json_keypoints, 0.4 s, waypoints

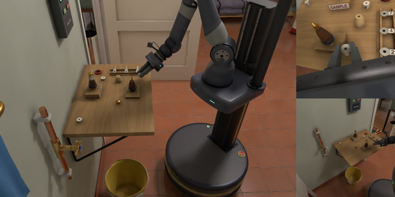R 382 -244 61, 78 -18 -59, -23 -97 0, 23. Base. Camera 950 648 783, -43 -63 -65, -82 57 -1
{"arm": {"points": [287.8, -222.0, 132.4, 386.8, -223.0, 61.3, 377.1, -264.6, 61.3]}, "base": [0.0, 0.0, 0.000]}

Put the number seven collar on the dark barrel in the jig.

{"arm": {"points": [320.2, -196.6, 182.5, 417.5, -197.8, 111.5, 415.0, -218.0, 111.4]}, "base": [0.1, 0.1, 0.000]}
